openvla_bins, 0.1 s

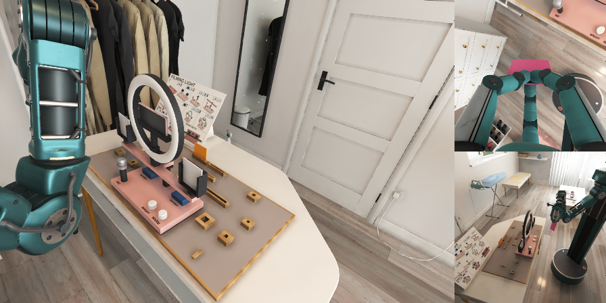R -352 -96 489, -41 53 74, 56 79 -25, 1, tips 0 -8 152, 6 4 152, -10 6 152. Base. Camera 595, 11 -85 -51

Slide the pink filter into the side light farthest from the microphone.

146 132 133 120 134 130 0 128 128 128 128 128 128 128 128 128 128 128 128
